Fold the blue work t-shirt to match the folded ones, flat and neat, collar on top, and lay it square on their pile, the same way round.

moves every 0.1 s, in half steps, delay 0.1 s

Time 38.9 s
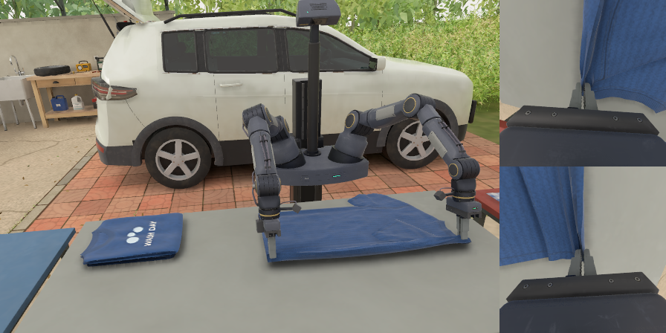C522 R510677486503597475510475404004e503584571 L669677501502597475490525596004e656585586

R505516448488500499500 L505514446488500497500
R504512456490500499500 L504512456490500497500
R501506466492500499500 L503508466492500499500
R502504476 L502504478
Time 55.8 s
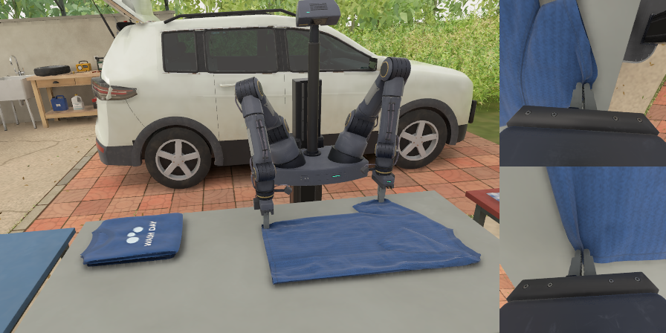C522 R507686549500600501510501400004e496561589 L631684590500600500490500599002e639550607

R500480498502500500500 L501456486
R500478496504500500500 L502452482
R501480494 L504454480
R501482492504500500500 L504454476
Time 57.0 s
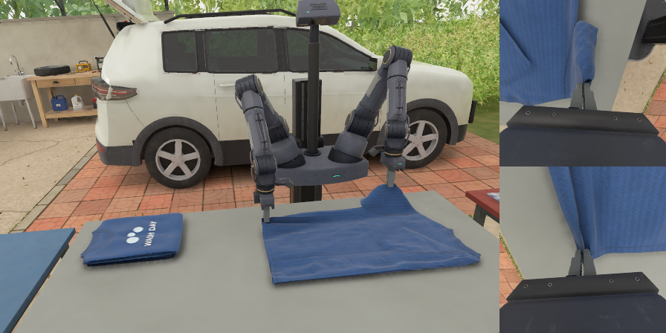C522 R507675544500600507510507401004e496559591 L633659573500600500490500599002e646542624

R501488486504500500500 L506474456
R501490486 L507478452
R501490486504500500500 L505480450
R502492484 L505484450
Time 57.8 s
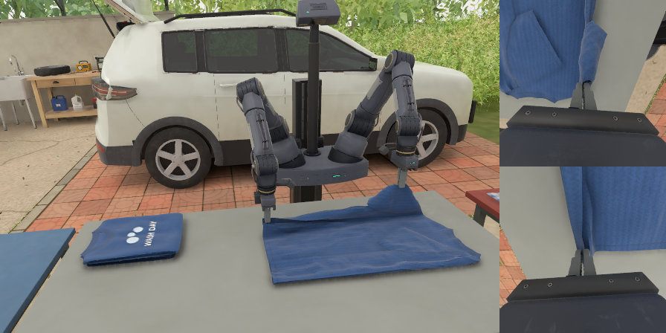C522 R508672537499599512510512401004e497562588 L635651552500600500490500599002e646546615

R502498484 L505498450
R502500484502500500500 L507502450
R502500484502500500500 L507504450
R501500486504500500500 L507508450
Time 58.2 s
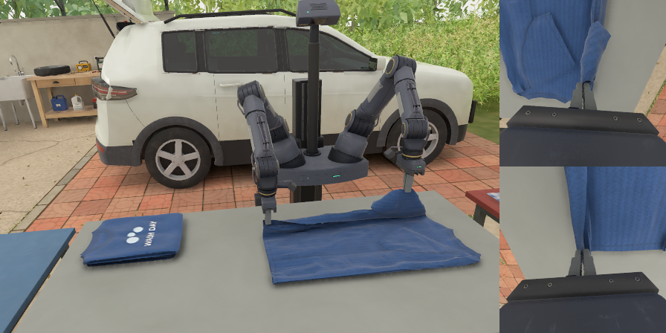C522 R508672533499599514510514401004e498564585 L636650542500600500490500599002e645551608

R501502486 L505512452
R501502486504500502500 L507516452
R502504484 L507518452
R501506486504500500500 L506520454
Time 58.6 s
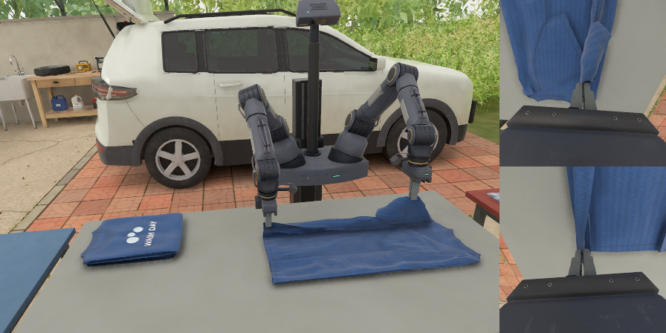C522 R508672530499599517510517402004e499567582 L637653531500600500490500599002e644557600

R501506488 L504522458
R501506488502500500500 L504526460
R501506488502500500500 L504528462
R501508488504500500500 L505532464
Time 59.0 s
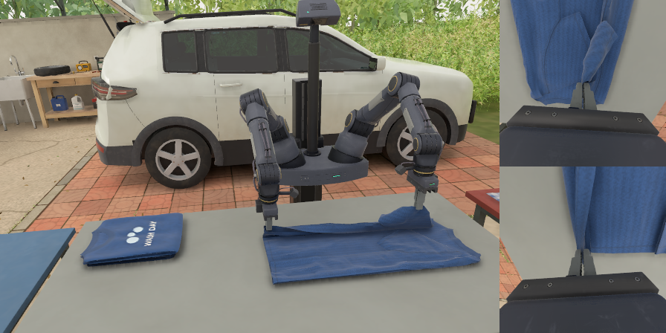C522 R509674527498598519510519402004e500571580 L638658522500600500490500599002e643565592

R501510490 L505532466
R501512492504498500500 L503534468
R501512494 L503534472
R501512494504500500500 L504538474
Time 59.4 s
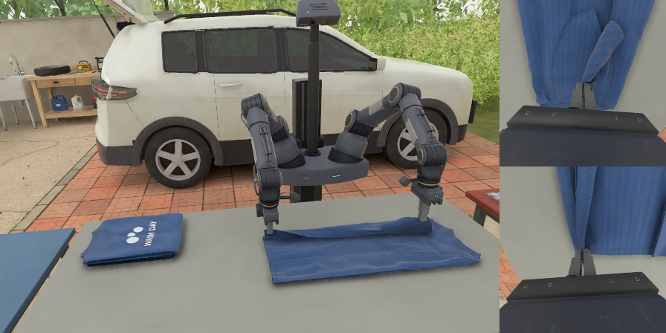C522 R509676524498598521510521403004e501575577 L639665514500600500490500599002e642574586

R501510494 L504538478
R500512496502500502500 L502540482
R500512496502500502500 L501540486
R500510498502500500500 L503534490
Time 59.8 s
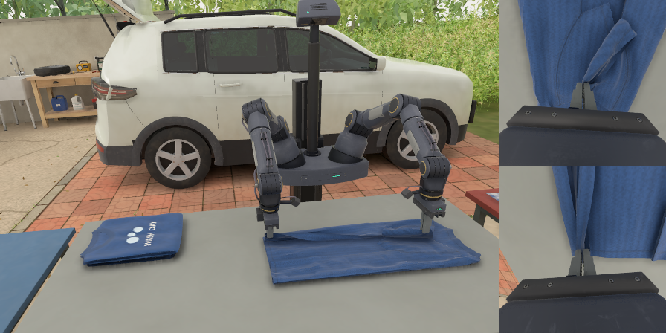C522 R509679522498597524510524403004e502578574 L640673509500600500490500599002e641583581

R500508500502500500500 L503530492
R500506500502500500500 L500522496
R500504500 L500514498
L500506500
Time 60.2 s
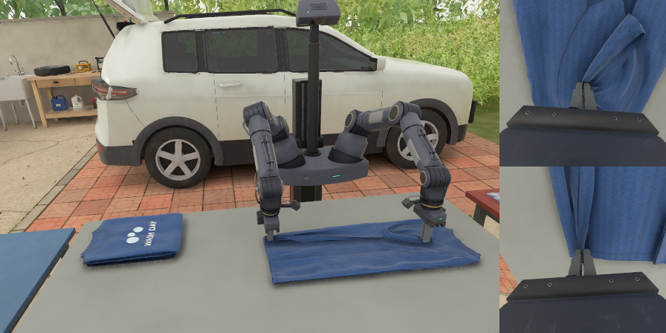C522 R509681522497597525510525404004e503581573 L640680507500600500490500599002e641589579

hold
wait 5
L500498504
hold
hold
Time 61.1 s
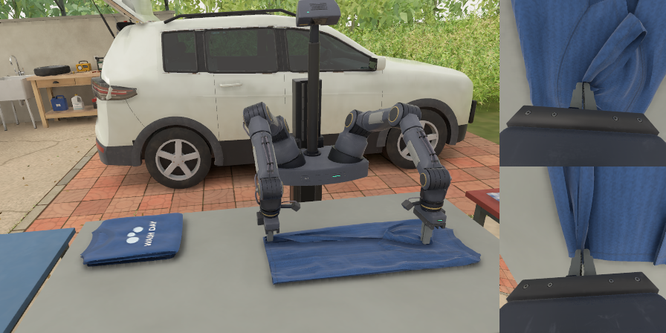C522 R509681522498597525510525404004e503581573 L640681507500600500490500599002e641589578

hold
R502498502506500501500 L500496502
R502496502510500501500 L502494500
R502494500516500502500 L500492500
R500492498520500502500 L500492500
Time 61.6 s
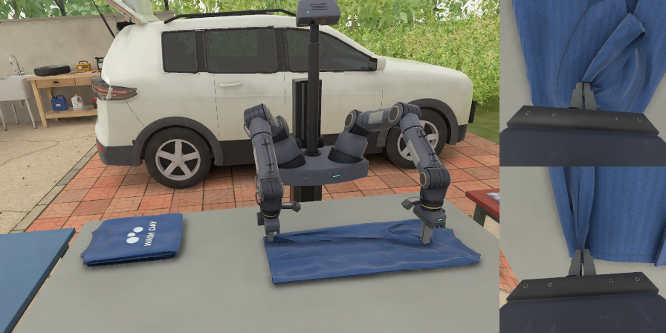C522 R509681522497596529510529405004e504583572 L640680506500600500490500599002e641589578

R500492498526500502500 L500488498
R500490496530500503500 L502488498
R500490498530500503500 L500488498
R502492500526500502500 L500490498
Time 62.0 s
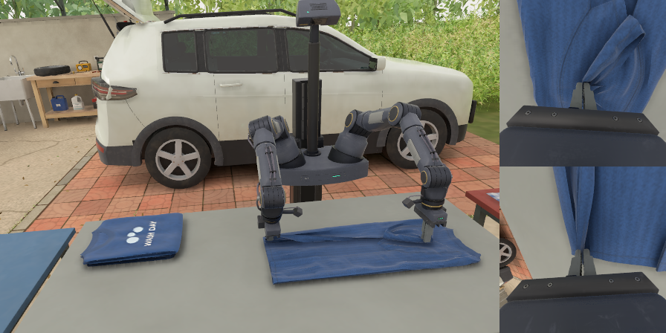C522 R509679521496589545509545411004e508595566 L640678506500600500490500599002e640589578

R500492500518500504500 L500492500
R500494502512500503516 L502494502500500500518
R500492504508500501500
R501490506504500500536 L500498502500500500538
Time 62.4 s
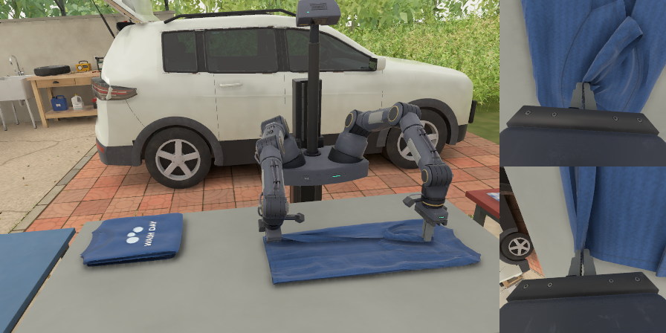C522 R509678520494582557508557419004e514612563 L640677505500600500490500599002e640589579

R501488506500500500500 L500498502
R499488506498500500540 L500498502500500500540
R500488504500500500538 L500498502500500500539
R502490504500500500534 L500500502500500500535
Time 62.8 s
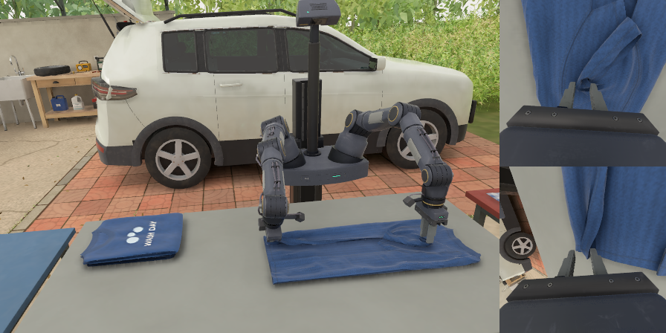C522 R509676520494581558508559419036e514612563 L640677505500600500490500599035e640589578

R502492504
R499492506
hold
R502496504
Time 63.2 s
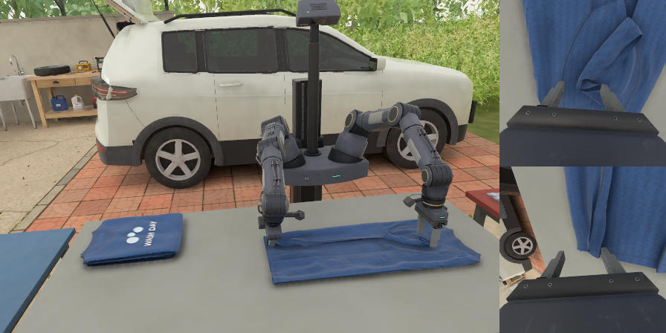C522 R509675520494581558508559419070e514612563 L640677505500600500490500599070e640589578

hold
hold
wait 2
R499498506
R499498508
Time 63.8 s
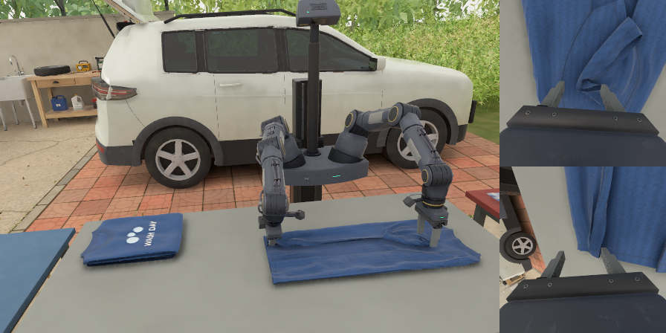C522 R509675520494581558508559419070e514611563 L640677505500600500490500599070e640589578

hold
hold
hold
R502500502496500500500 L499496510500500500494
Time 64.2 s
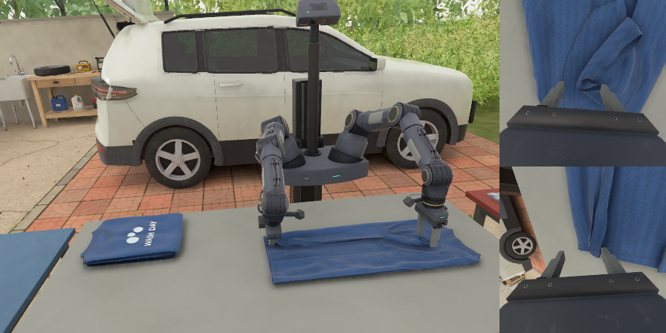C522 R509674520494581558508559419070e514610563 L640677505500600500490500599070e640589578

R502500502492500499497 L496496518500500500483
R502500502486500499500 L491494527
R502500500482500498495 L489494533498500500466e495466514
R502502500476500498500 L488494543
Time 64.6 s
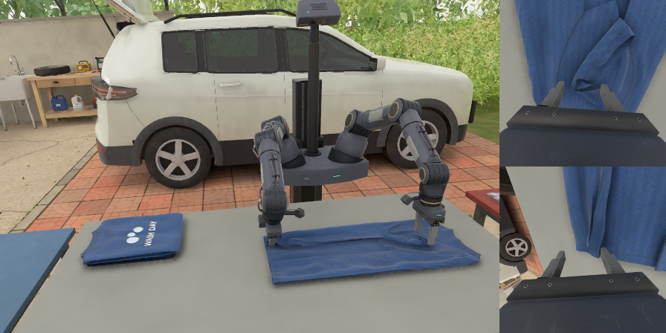C522 R510675520495585553508553416065e512604564 L639677509500600500490500599062e641586580

R502504498472500497500 L485494549500500500465
R502502498470500497500 L483496551
R504504498470500497494 L481498550500500500485
R504506498470500497500 L481502552
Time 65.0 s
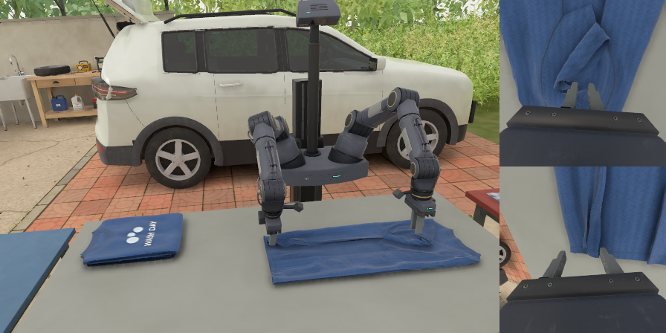C522 R510676519496593535509536407060e507589569 L636676518500600500490500599013e640576584

R504506498470500497495 L480506556500500500489
R504508500470500497500 L481512552
R504512504472500497497 L484518545
R504514504476500498500 L492522525
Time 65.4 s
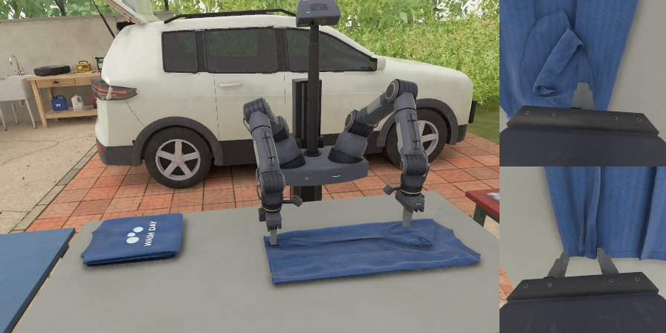C522 R511678519498599515510515402051e503578575 L632678529500600499490501599000e640569589

R502514504478500498500 L497526510
R502510504484500498500 L500524502
R502506504488500499500 L500520502
R502502500 L500510498
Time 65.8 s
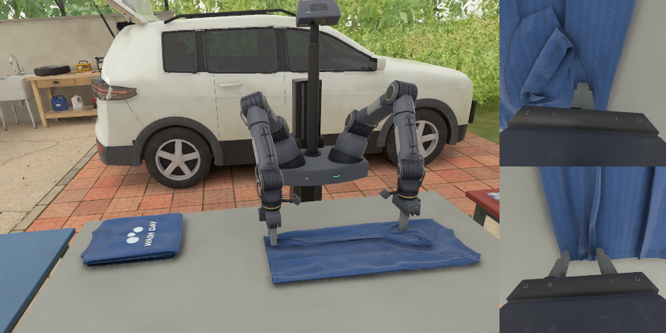C522 R511681519500600502510502401051e501573578 L631683531500600500490500599000e639570588

R502502498498500500497 L499504494
R501502494 L495500489
R501502492 L493498485
R501502490 L492498479
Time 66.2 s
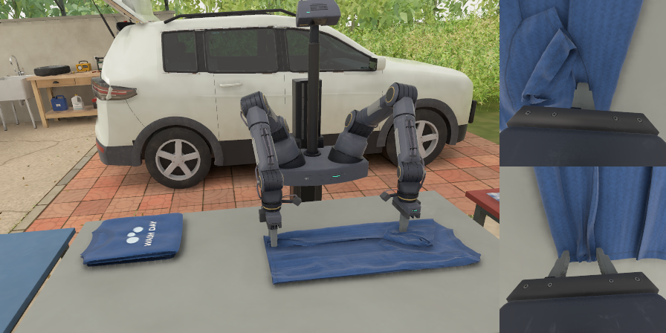C522 R511682518500600500510500400051e501573578 L630684529500600500490500599000e639572587

R503504488500500500496 L492498475
R503504486 L490500475
R501504486 L490498475
R501502486 L491498473
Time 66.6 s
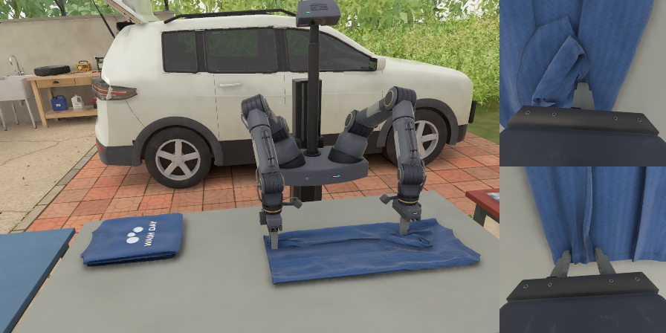C522 R512683515500600500510500400047e501575577 L628684523500600500490500599000e637575584

R501502488 L491498473
R501500486 L490500475
R501500486 L490500475
R501502486 L492498475
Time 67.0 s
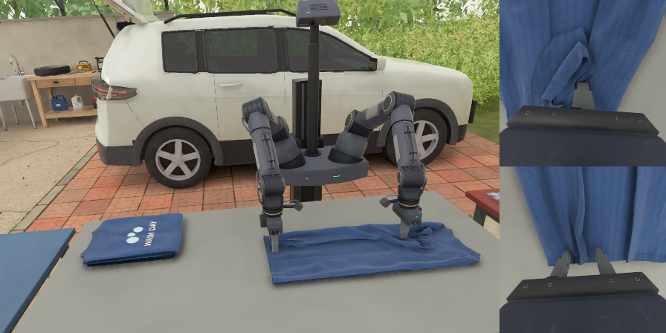C522 R512683512500600500510500400047e502577575 L626684518500600500490500599000e636579582

R503502486 L491498473
R504500484 L491498473
R502500484 L491500473
R501500486 L493500473
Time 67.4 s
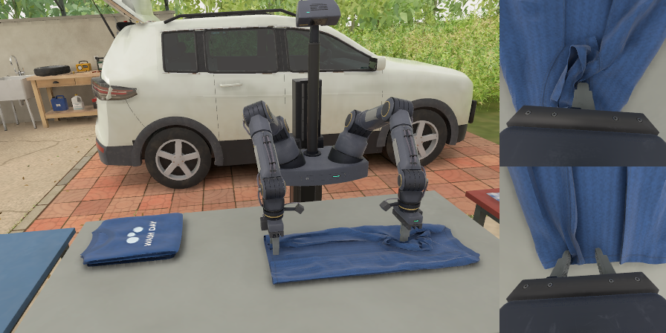C522 R513684509500600500510500401047e503580573 L624684512500600500490500599000e634584579

R501500486 L492498475
R503498486 L492498475
R503498486 L490498475
R501498488 L492500479
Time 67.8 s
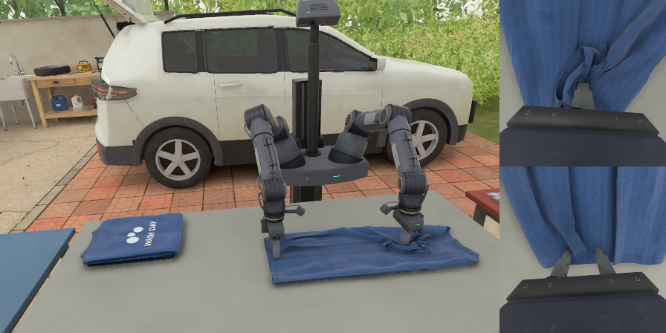C522 R513684505500600500510500400047e504583572 L623684506500600500490500599000e631590577

R501500490 L494498483
R503500494 L495498487
R502496496 L497498492
R502490498 L498492496
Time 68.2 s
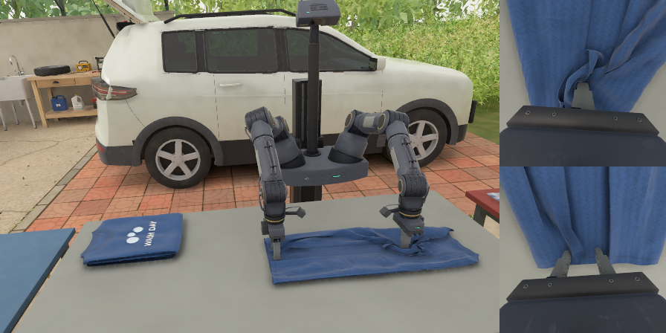C522 R513684503500600500510500400047e504585571 L621684502500600500490500599000e629595575

R500482498 L500484500
R500472498 L500472500
R500464498 L498464500
R502460500 L498460498
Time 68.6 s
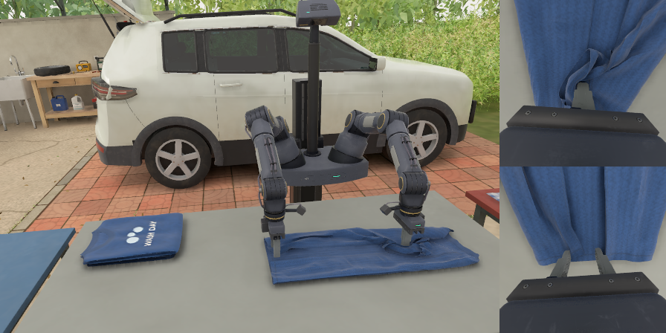C522 R513680502500600500510500400047e505584571 L621681502500600500490500599000e629595575

R502462500 L498462498
R502468500 L500468500
R500476500 L500478502
L502488502
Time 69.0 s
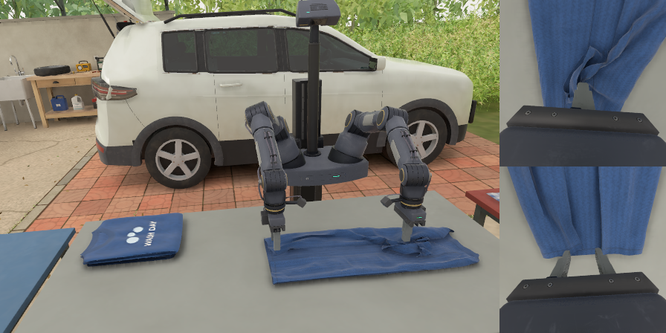C522 R513674502500600500510500401047e505581573 L621674501500600500490500599000e628592576

R500494502
hold
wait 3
R500498500
L500498502
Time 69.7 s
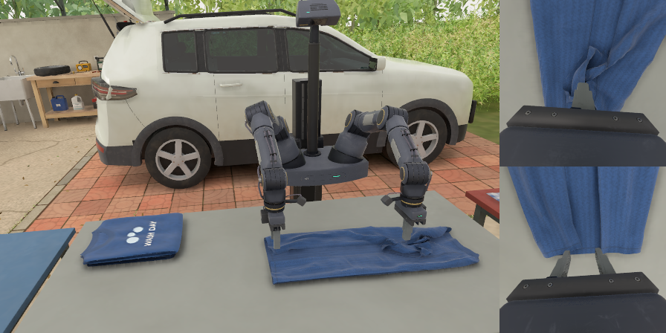C522 R513673502500600500510500401047e505580573 L621673501500600500490500599000e629591576

hold
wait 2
L507488507500500500510
L513474511
R502498502 L522458518
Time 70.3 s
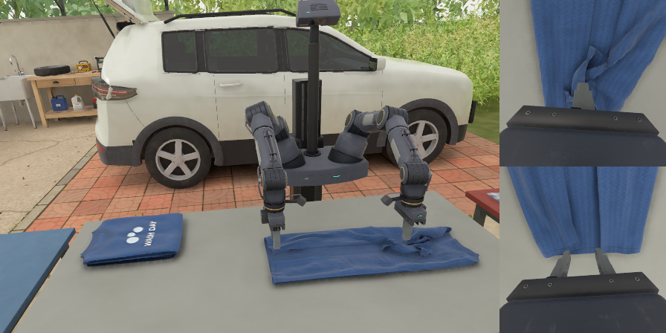C522 R513673502500600500510500401047e505581573 L621672501500600500490500599000e629591576

L530452523500500500520
L541446528
L551448533500500500517
L559456538
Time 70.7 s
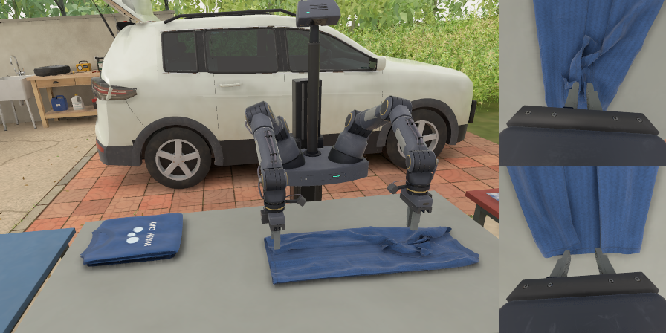C522 R513673502500600500510500401047e505581573 L627663505500600500490500599020e633581580

L562470540500500500504
L568476541
L570478541502500500504
L574480543
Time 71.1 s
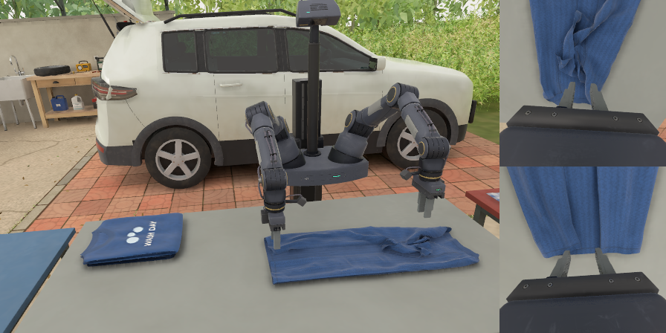C522 R513673502500600500510500401047e505581573 L640656512500600499490501599029e641572587

L574484543500500500504
L580486544
L584488546
L576492542
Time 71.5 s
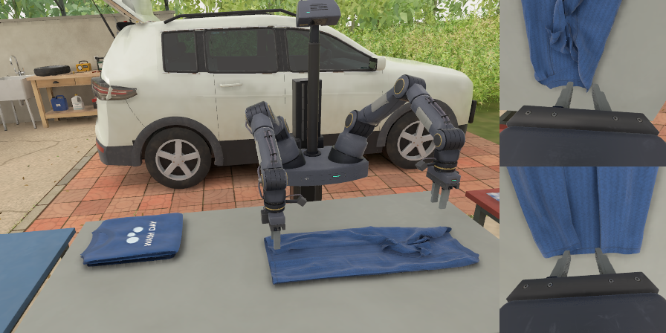C522 R513673502500600500510500400047e505581573 L655653521500600500490500599037e650566595

L563494534500500500504
L550496527
L536498522
L519498512
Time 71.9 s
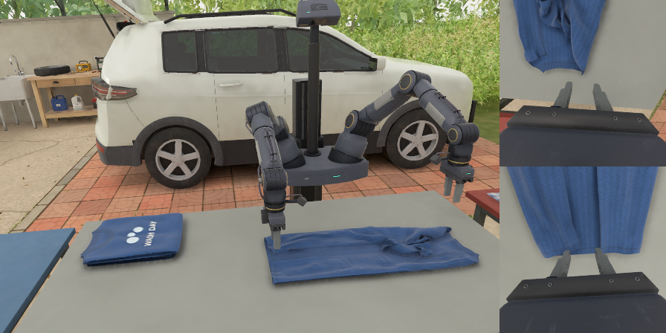C522 R513673502500600500510500400047e505581573 L669652528500600500490500599041e656563600

hold
L500498502
hold
hold
L492502495
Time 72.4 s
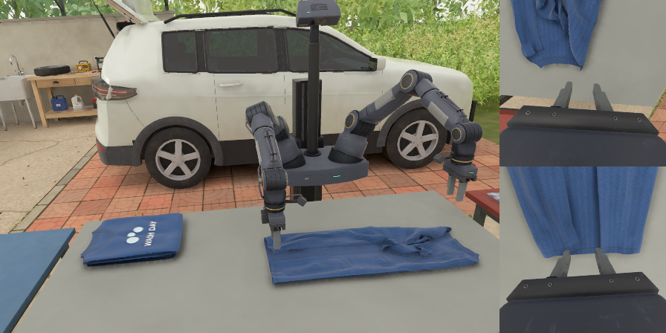C522 R513673502500600500510500401047e505581573 L672651529500600500490500599041e657563601

L483506486498500500500
L472510475496500500500
L463510468494500499500
L454514459492500499500
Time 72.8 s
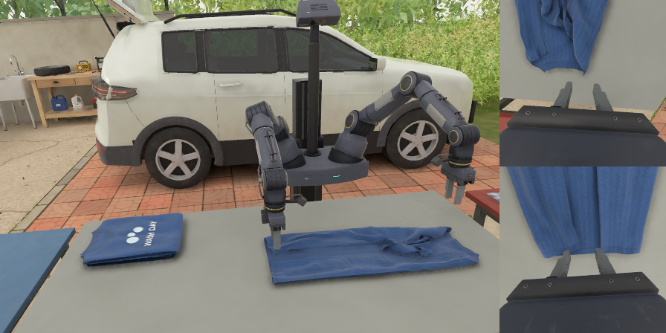C522 R513673502500600500510500401047e505581573 L668653525500600498490502599041e656564599

L446518453490500499500
L441522446490500499500
L441520446490500499500e461526462
L443520448488500499500
